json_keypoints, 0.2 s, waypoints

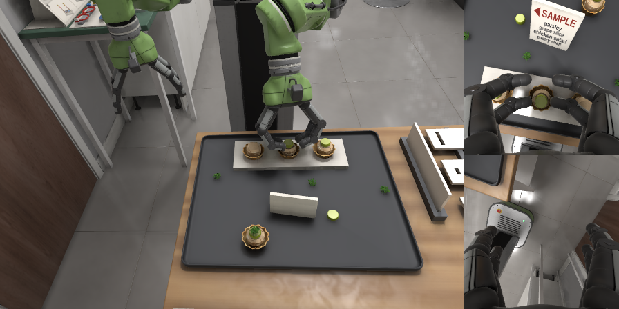R 400 -217 987, 0 0 -100, 42 -91 0, 126, tips 18 -74 147, 18 74 147, -18 74 147, -18 -74 147. L 506 107 934, 47 10 -88, 22 -98 0, 26, tips 18 21 131, 18 -21 131, -18 -21 131, -18 21 131. Base. Camera 961 86 1413, -66 -15 -73, -12 99 -10
{"right": {"points": [400.1, -216.9, 1106.6, 369.4, -150.4, 986.7, 431.3, -282.7, 986.4], "thumb": [18.4, -73.8, 146.7], "index": [18.4, 73.6, 146.7], "middle": [-18.4, 73.6, 146.7], "ring": [-18.4, -73.6, 146.7]}, "left": {"points": [450.1, 94.5, 1038.9, 511.3, 84.5, 933.6, 501.4, 129.3, 933.6], "thumb": [18.4, 20.8, 130.7], "index": [18.4, -21.2, 130.9], "middle": [-18.4, -21.2, 130.6], "ring": [-18.4, 20.8, 130.6]}, "base": [0.0, 0.0, 0.000]}

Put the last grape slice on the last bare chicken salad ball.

{"right": {"points": [400.0, -216.7, 1106.6, 369.4, -150.3, 986.7, 431.3, -282.6, 986.5]}, "left": {"points": [454.5, 95.0, 1056.4, 515.9, 86.6, 951.2, 504.8, 131.1, 951.2], "thumb": [18.4, 20.7, 130.7], "index": [18.4, -21.3, 130.8], "middle": [-18.4, -21.2, 130.7], "ring": [-18.4, 20.4, 130.2]}, "base": [0.1, -0.1, 0.000]}
